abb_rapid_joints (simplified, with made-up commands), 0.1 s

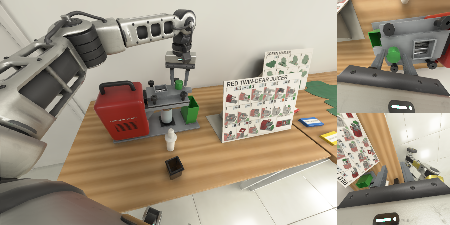R joints 128 64 -103 107 -67 106 109, 380 -300 357, 0 1 -100, -91 -42 0, 38. L joints 100 20 -94 63 -81 94 -125, 553 119 256, 0 0 -100, -19 98 0, 46. Torso joints 438. Base. Head 18 45. Camera 117 25 513, 67 22 -71, 31 -95 0
T_ROB_R: MoveAbsJ [128.0,63.7,-102.6,106.7,-67.3,105.6,109.4], v10, fine, tool0;
T_ROB_R: g_MoveTo 38.1;
T_ROB_L: MoveAbsJ [100.3,19.6,-94.0,63.5,-81.1,94.0,-125.4], v10, fine, tool0;
T_ROB_L: g_MoveTo 46.3;
Set_torso [437.9];
Set_base [0.0,0.0,0.0];
Set_head [18.0,45.0];

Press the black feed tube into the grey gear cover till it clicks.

T_ROB_R: MoveAbsJ [128.0,63.8,-102.6,106.8,-67.4,105.6,109.5], v10, fine, tool0;
T_ROB_L: MoveAbsJ [102.3,19.4,-93.8,63.2,-79.8,95.6,-125.9], v150, fine, tool0;
Set_base [-0.1,0.0,0.0];
